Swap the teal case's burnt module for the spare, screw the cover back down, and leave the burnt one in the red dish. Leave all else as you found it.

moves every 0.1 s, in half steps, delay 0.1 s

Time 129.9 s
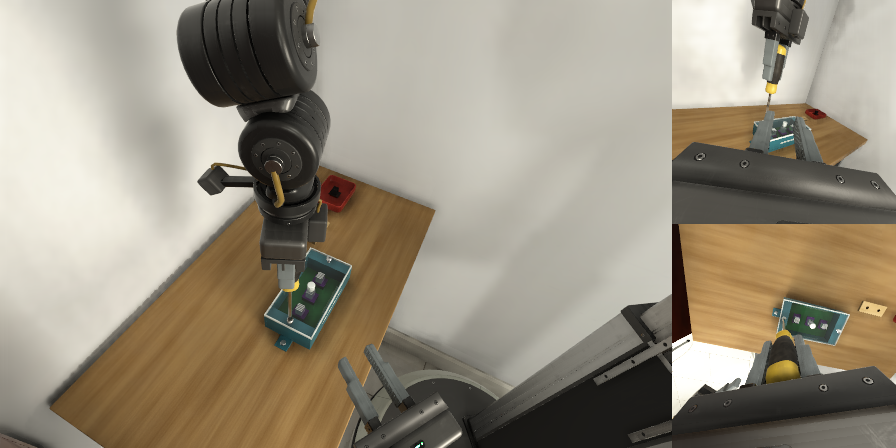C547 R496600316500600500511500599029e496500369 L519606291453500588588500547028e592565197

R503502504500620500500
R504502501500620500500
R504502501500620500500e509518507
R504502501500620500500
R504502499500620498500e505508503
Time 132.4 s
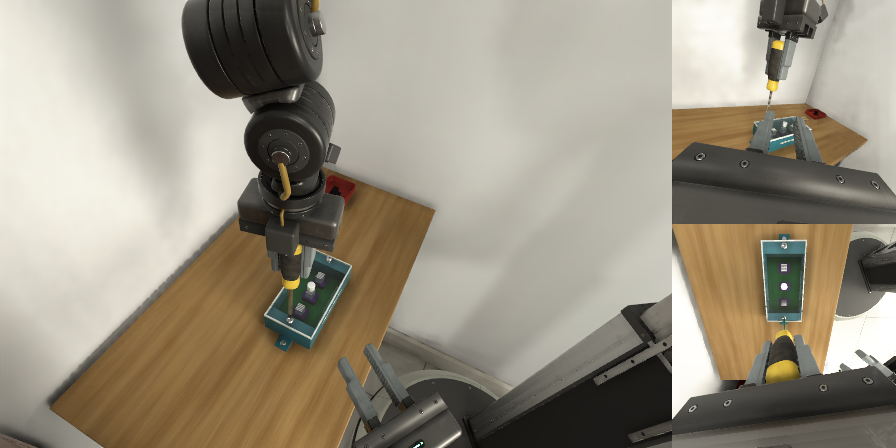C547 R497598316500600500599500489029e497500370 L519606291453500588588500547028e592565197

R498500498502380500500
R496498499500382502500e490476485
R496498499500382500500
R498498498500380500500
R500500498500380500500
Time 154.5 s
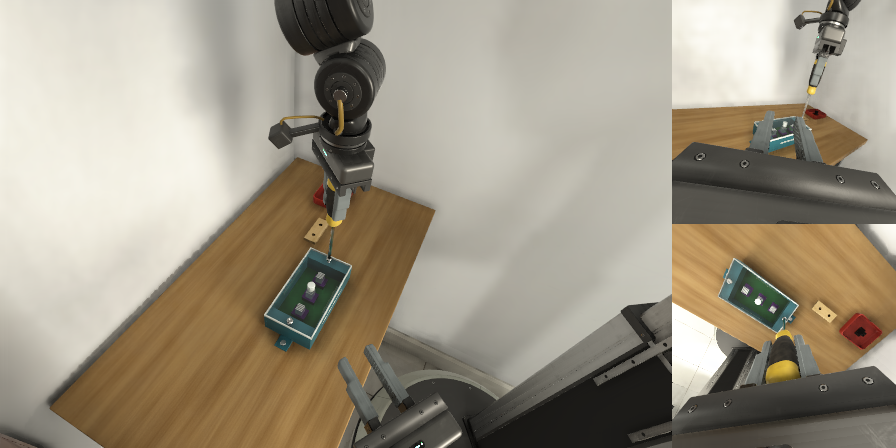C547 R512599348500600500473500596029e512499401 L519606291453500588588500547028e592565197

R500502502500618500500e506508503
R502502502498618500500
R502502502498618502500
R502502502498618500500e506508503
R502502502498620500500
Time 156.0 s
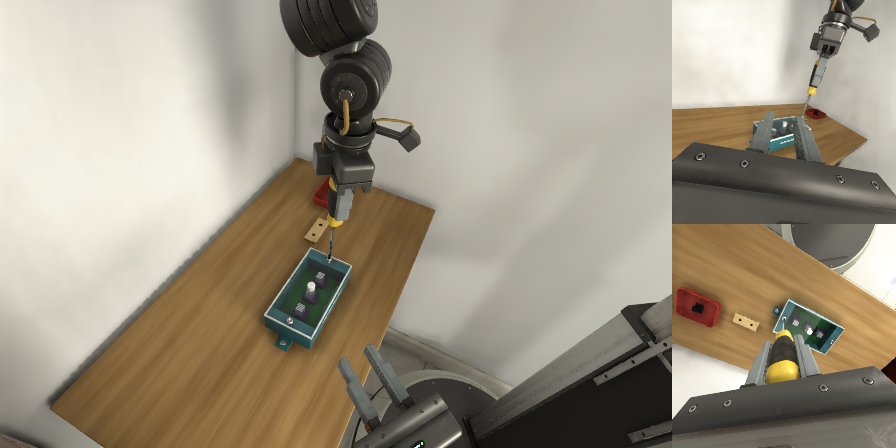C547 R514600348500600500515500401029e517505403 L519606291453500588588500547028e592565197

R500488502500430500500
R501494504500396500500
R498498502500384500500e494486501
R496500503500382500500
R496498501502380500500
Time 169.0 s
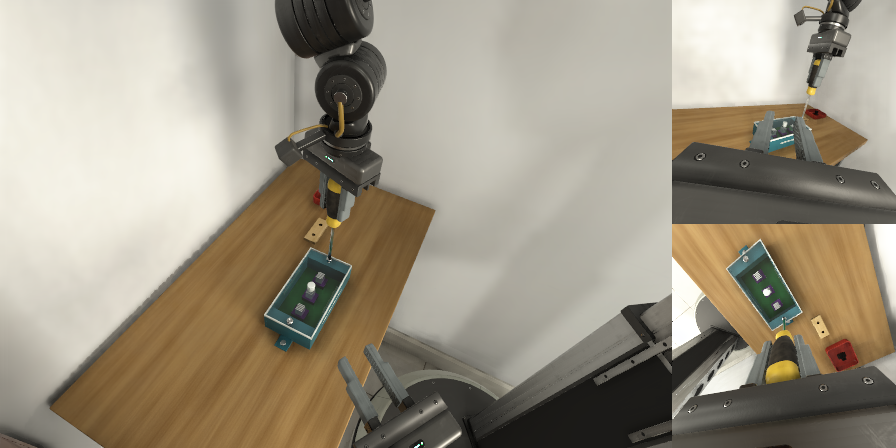C547 R512600347500600500438500578029e513502401 L519606291453500588588500547028e592565197

R500502502500622500500e507508505
R501502504498620500500
R501502504498622500500
R502502502500622500500e507508505
R502502502500620500500
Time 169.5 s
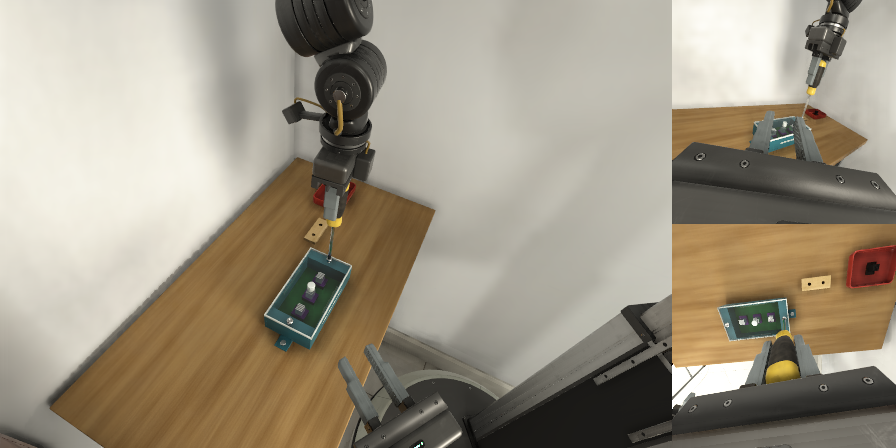C547 R512600348500600500544500590029e516504403 L519606291453500588588500547028e592565197

R502502502498620500500
R502502502498622500500e508508503
R504502499498620500500
R504502499500620500500
R502502498498622500500
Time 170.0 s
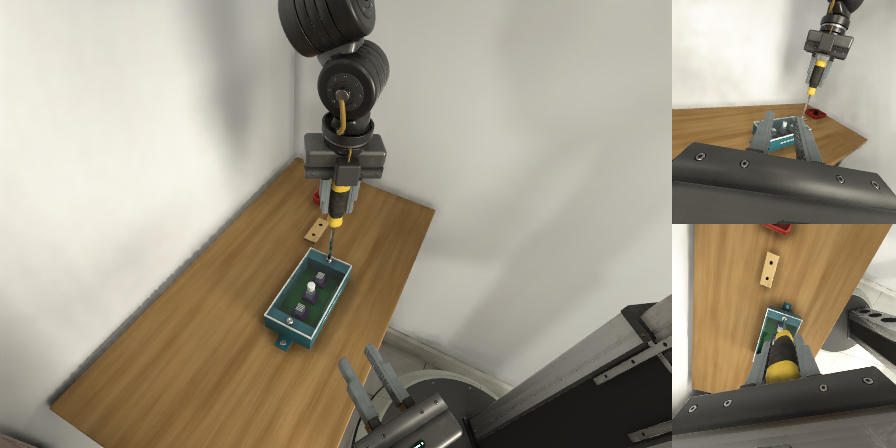C547 R513600349500600500600500501029e518506404 L519606291453500588588500547028e592565197

R502502498498622500500e504506501
R502502498498620500500
R501502496500622500500
R501502496500622500500
R501500496498610502500
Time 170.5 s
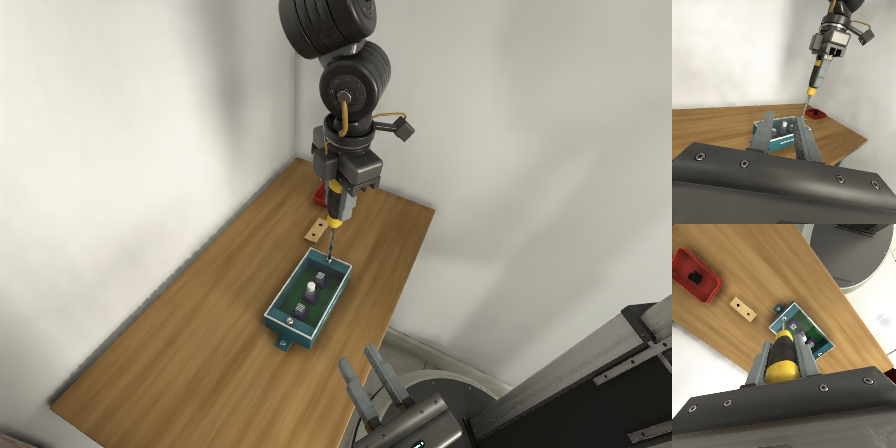C547 R514600348500600500544500410029e519508404 L519606291453500588588500547028e592565197

R500494500498554502500
R498486500500486500500
R498488502500430500500e492482499
R498496502500396500500
R498498502500384500500
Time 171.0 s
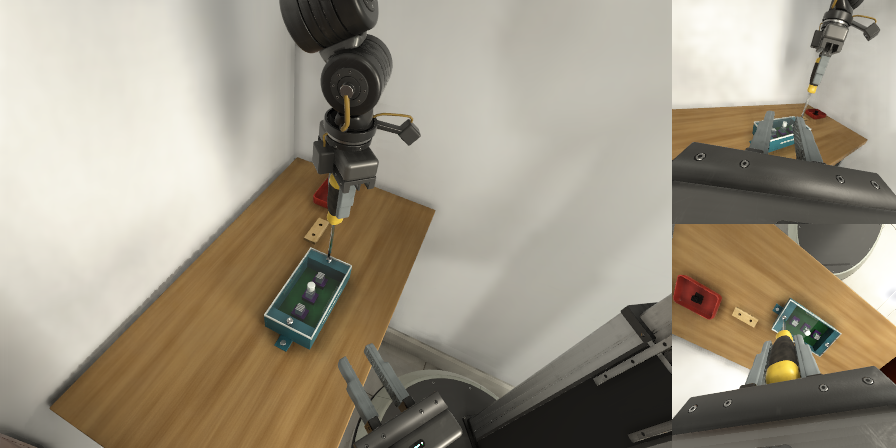C547 R514598348500600500543500410029e519508404 L519606291453500588588500547028e592565197

R498498502502382500500
R498500502502380500500
R498500500500378500500e494490499
R496500501500382500500
R496498501500382502500
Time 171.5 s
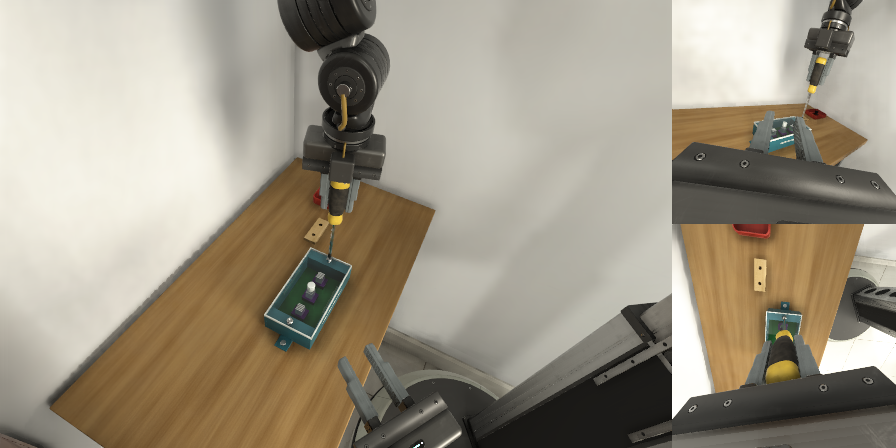C547 R513598349500600500600500499029e518506404 L519606291453500588588500547028e592565197

R498498498500380500500
R500500498502382500500e489490493
R497500496502380500500
R495498495500380500500
R499500496500380500500
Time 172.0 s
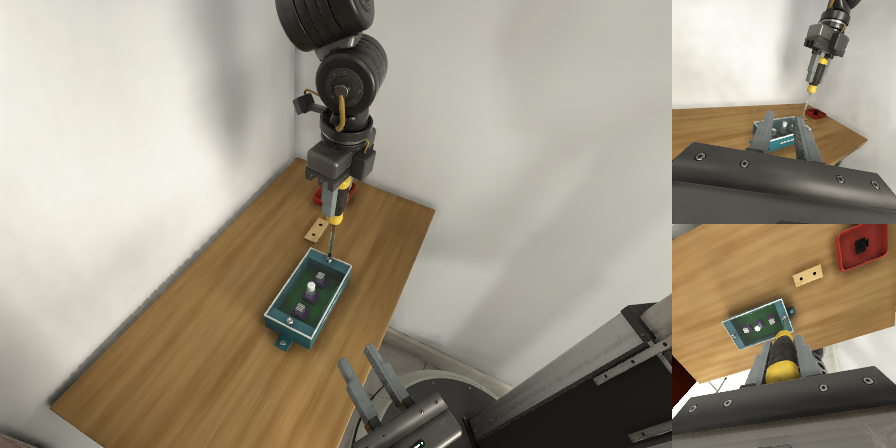C547 R512598348500600500545500589029e516504403 L519606291453500588588500547028e592565197

R502500498500380500500
R502498498500380500500e492488497
R502498498500382500500
R501500496500382500500
R501500496500380500500
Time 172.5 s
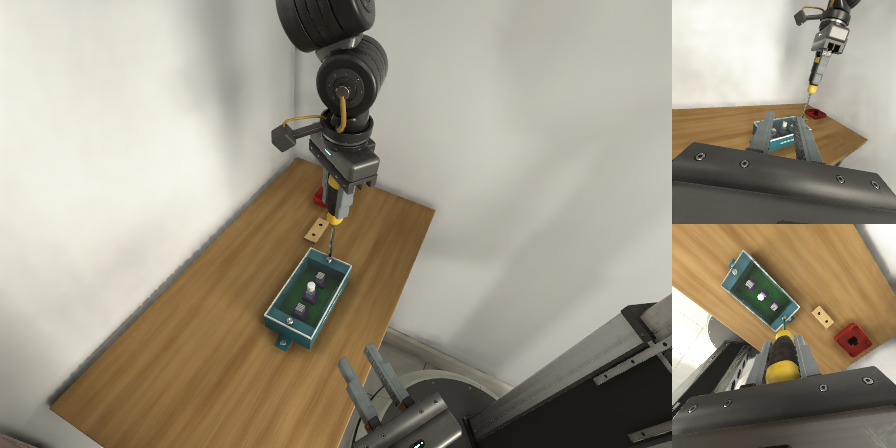C547 R512598347500600500440500580029e514502402 L519606291453500588588500547028e592565197

R502498498500380500500
R504500499500382500500e493490495
R504508499500400500500
R502514500500428500500
R500510500500504500500
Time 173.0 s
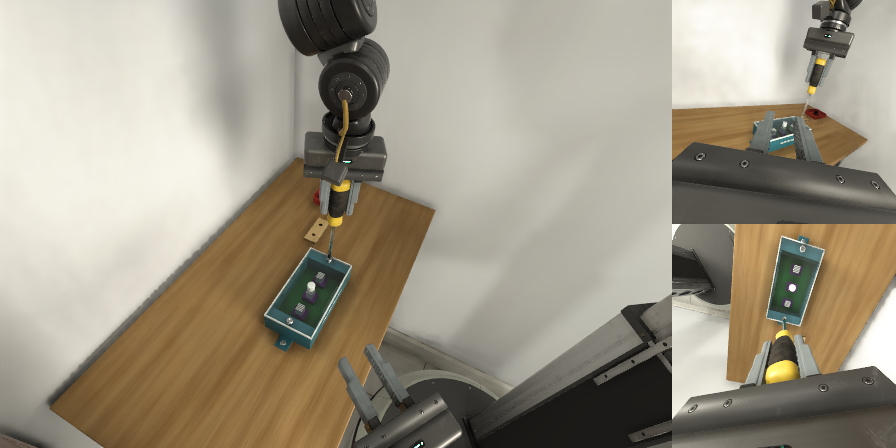C547 R513600347500600500400500491029e513500401 L519606291453500588588500547028e592565197

R498504500500578500500
R498502500500614500500
R498502502500620500500e505506503
R498502502498620500500
R498502502498622500500
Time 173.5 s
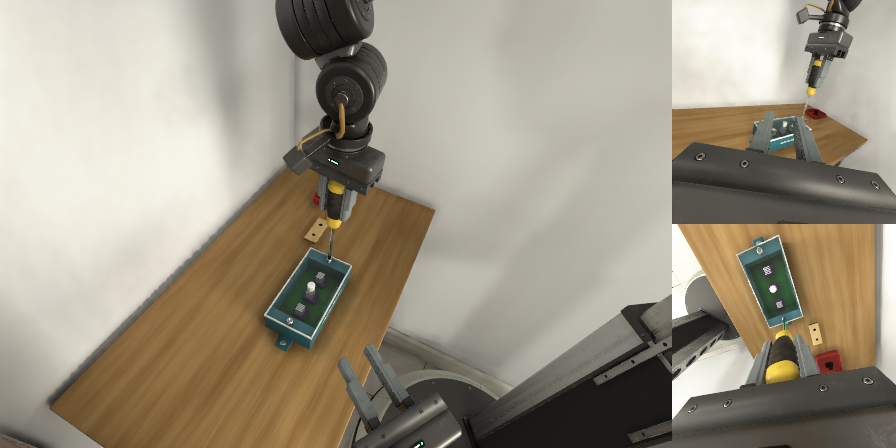C547 R512600347500600500422500562029e514503401 L519606291453500588588500547028e592565197

R498502502500622500500
R500502502500622500500
R501502504498622500500e509506505
R501502504498622500500
R503502504498622500500
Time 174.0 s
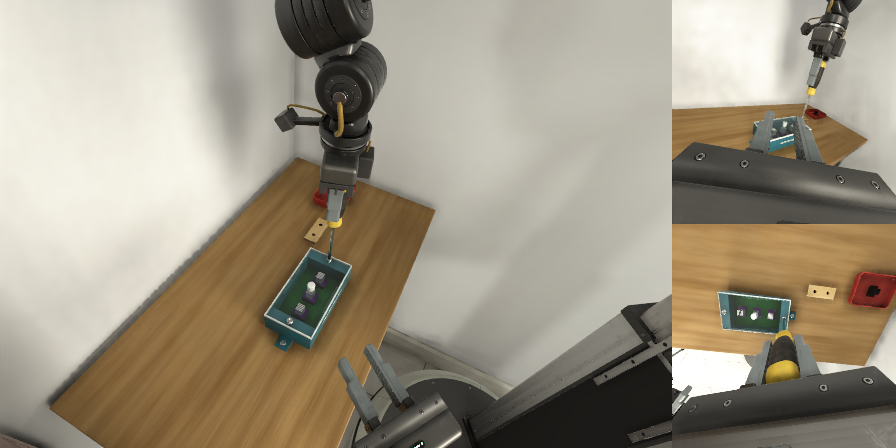C547 R512600348500600500522500598029e516505403 L519606291453500588588500547028e592565197

R502502502498622500500
R502502502498622500500
R502502500498620500500e506506503
R504502499498622500500
R504502497498622500500
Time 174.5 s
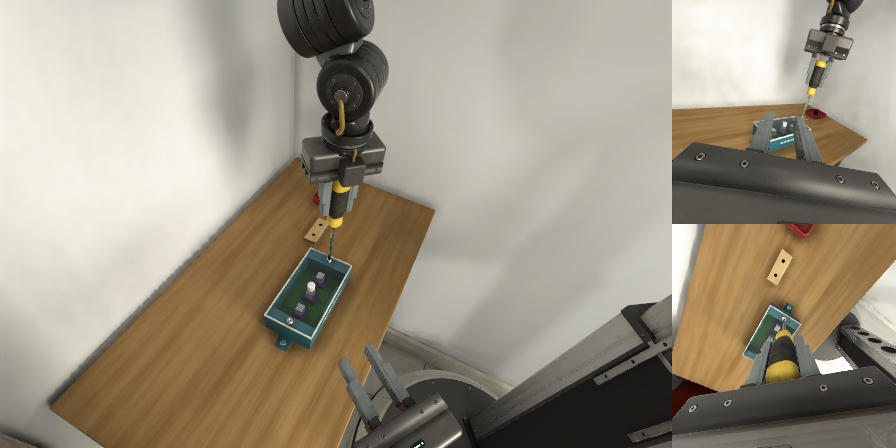C547 R513600349500600500597500523029e518507404 L519606291453500588588500547028e592565197

R502502498498622500500
R502502498498622500500e504506501
R502502498498620500500
R501502496498622500500
R501502496498620502500
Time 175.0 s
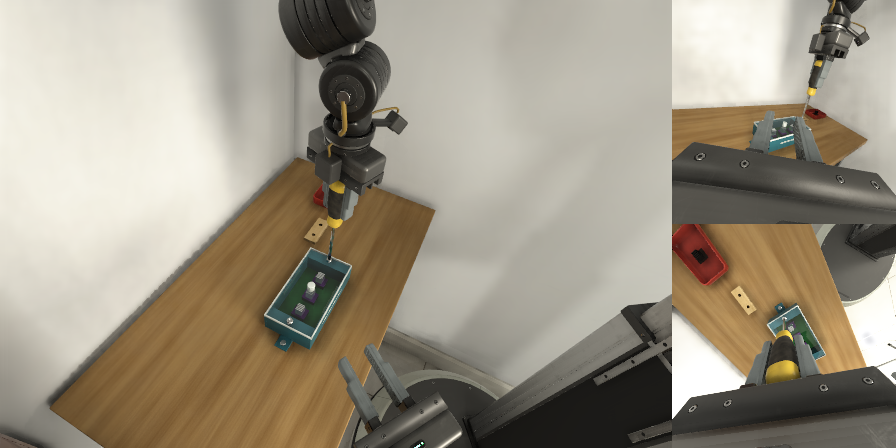C547 R514600348500600500563500422029e519509404 L519606291453500588588500547028e592565197

R501502496500614502500
R500502498500570500500
R498502500498526500500
hold
hold
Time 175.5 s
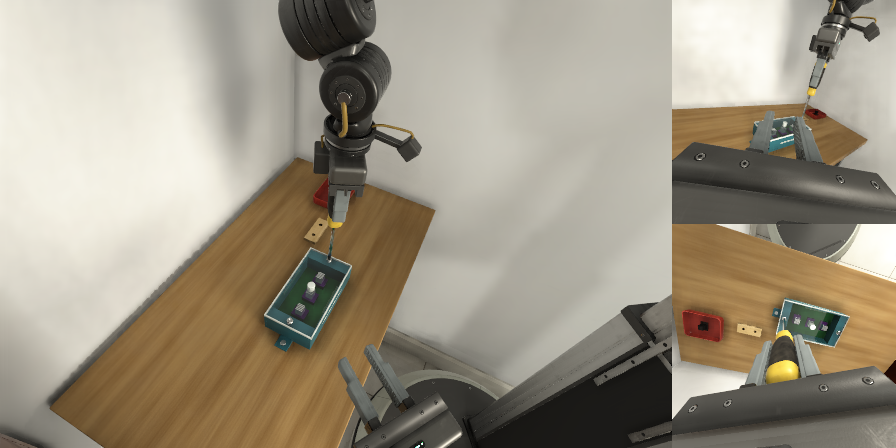C547 R514600348500600500502500400029e521511404 L519606291453500588588500547028e592565197

R500494500500482502500e494490499
R500486500500458502500e485476496
R498488500500428500500e481470495
R498494502502402500500
R499498504502390500500
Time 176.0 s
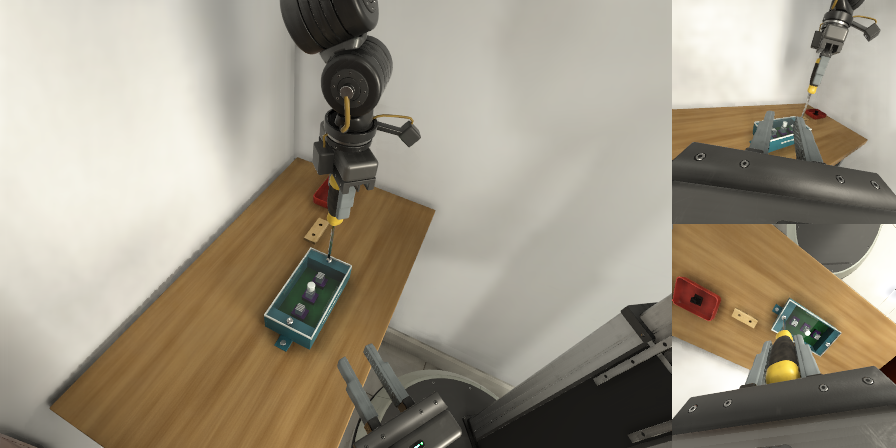C547 R514599348500600500541500409029e518507404 L519606291453500588588500547028e592565197

R498500502500390500500
R498500502500392500500
R498498502500390500500e494488499
R496498501502388500500
R496500499502390500500
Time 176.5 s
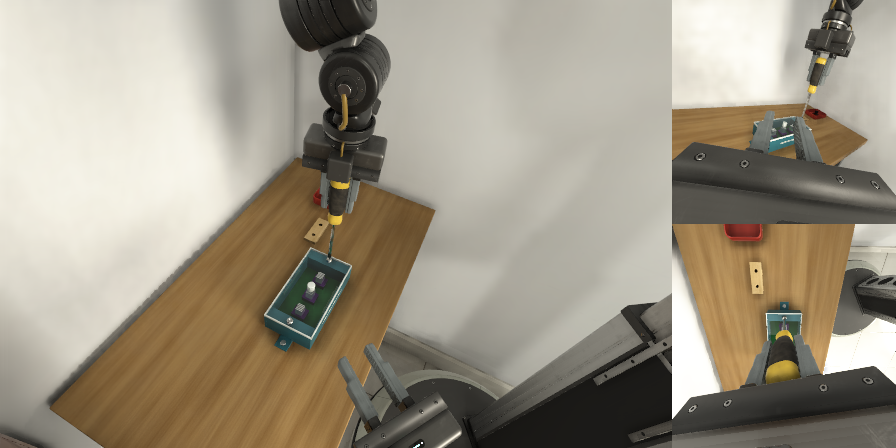C547 R513598349500600500599500489029e517505404 L519606291453500588588500547028e592565197

R498500498500390500500
R498500498500390500500
R498498498500390502500e492488497
R498498498500388500500
R499498496500390500500
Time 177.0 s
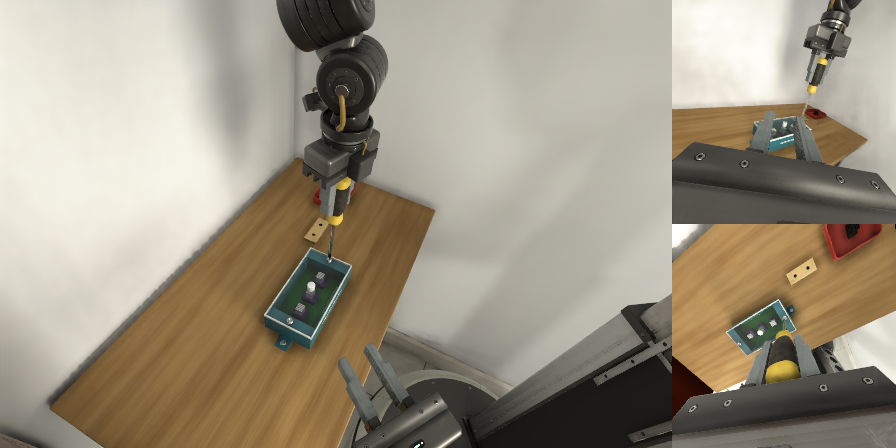C547 R512598348499600500560500580029e515503403 L519606291453500588588500547028e592565197

R499502496500394500500
R500508498500406500500
R500514500500430500500
R502510500500502500500
R500504502500574500500e502504500
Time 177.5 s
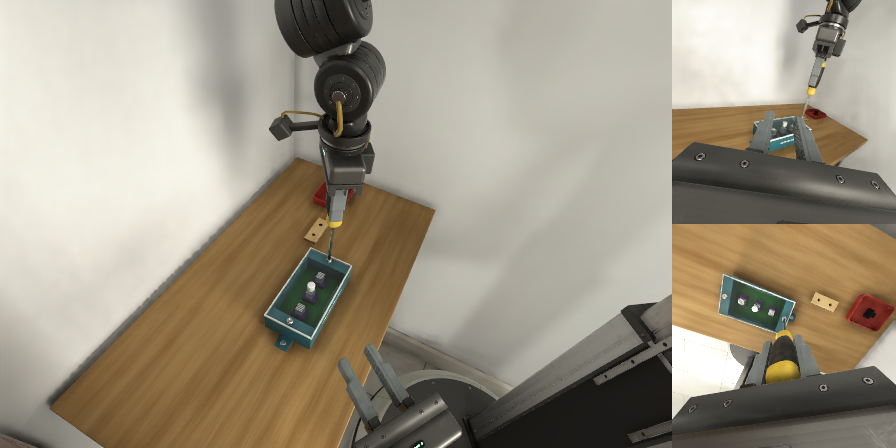C547 R512600348500600500486500599029e515503402 L519606291453500588588500547028e592565197

R500502502500608500500
R500502502498616500500
R502502502498618500500
R502502502498616500500e509506505
R504502501498616500500
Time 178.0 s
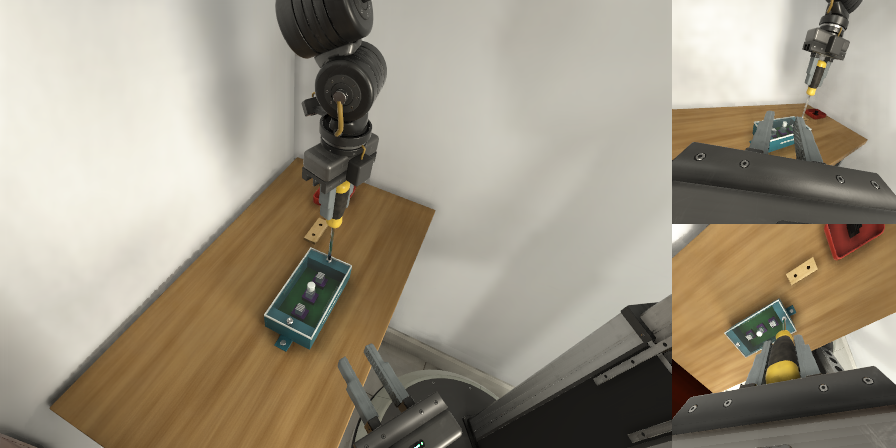C547 R512600348500600500575500566029e516505403 L519606291453500588588500547028e592565197

R502502500498618500500
R502502500500616500500
R502502498498616500500e504508499
R502502498498614500500
R502502498498608500500
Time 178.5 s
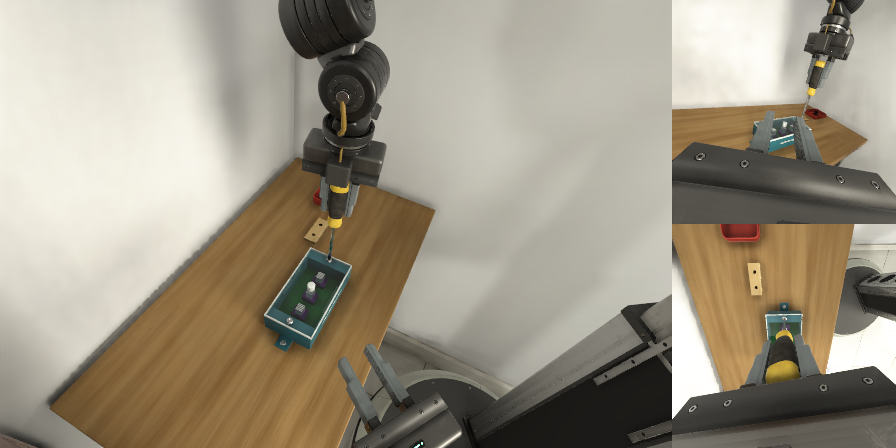C547 R513600349500600500594500466029e518506404 L519606291453500588588500547028e592565197

R502502498498570500500
R500502498498528502500
hold
R498502498500504500500
hold
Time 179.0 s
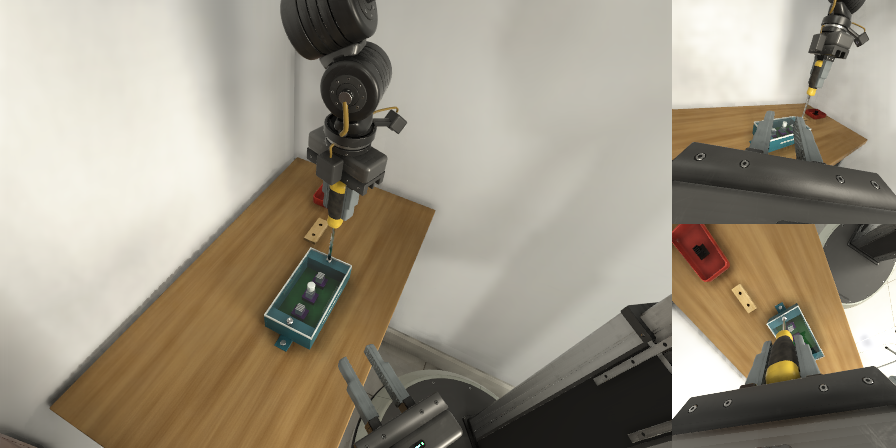C547 R514600348500600500573500432029e519508404 L519606291453500588588500547028e592565197

hold
R500502500498518500500
R500502500498532500500
R500502498500526502500
R500502498
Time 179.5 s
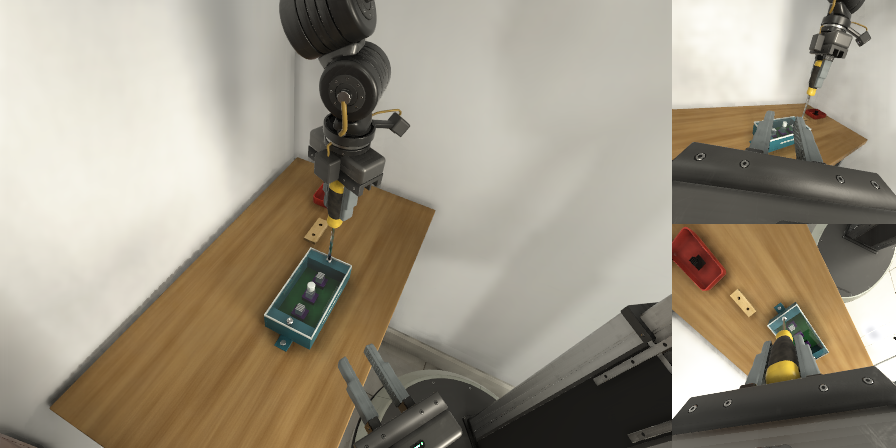C547 R514600348500600500564500423029e519508404 L519606291453500588588500547028e592565197

hold
R498502500498504500500
hold
hold
R500496498 L499500504
